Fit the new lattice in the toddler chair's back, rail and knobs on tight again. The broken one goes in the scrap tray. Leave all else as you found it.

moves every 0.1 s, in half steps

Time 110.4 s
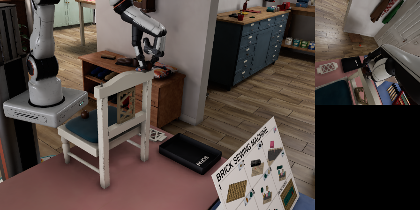C526 R497581497500600500600500509000t504552676i540584678m509563599r486559588l469558580e393532562

Rt501495499i500504499
Rt509491500i492508500
Rt517490500i484510500
Rt518493500i482507500
Rt512499500i488500500
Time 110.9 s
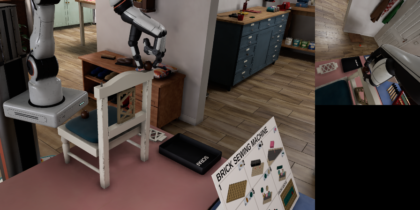C526 R497581496499600500600501509015t518542675i526594678m509563599r486559588l469558580e393532562

Rt506507499i496492499
Rt502513498i501486498
Rt501514497i502485497
Rt498512497
Rt497512497i503486496
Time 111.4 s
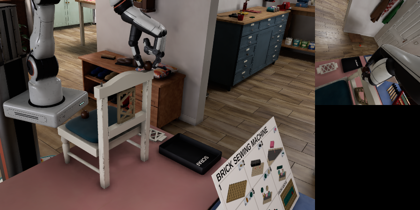C526 R497581496500600500600500509010t522545676i522591678m509563599r486559588l469558580e393532562

Rt495513497i505486496
Rt494514497i506485496
Rt494516497i507484496
Rt495517497i506483496
Rt497517497i504483495
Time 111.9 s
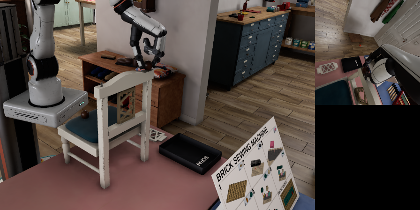C526 R497581497499600500600501509005t509549676i534587678m509563599r486559588l469558580e393532562

Rt500517498i502483496
hold
Rt496501500i503498500
Rt496498500i504501500
Rt498496500i502503500
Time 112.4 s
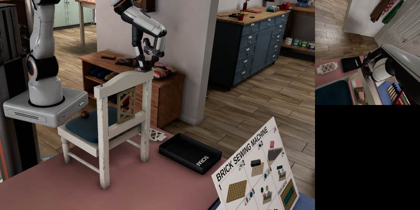C526 R497581496499600500600501509000t502552676i542584678m509563599r486559588l469558580e393532562

Rt505492500i495507499
Rt514490500i487510500
Rt519491500i482508500
Rt516496500i486503500
Rt508503499i493496499
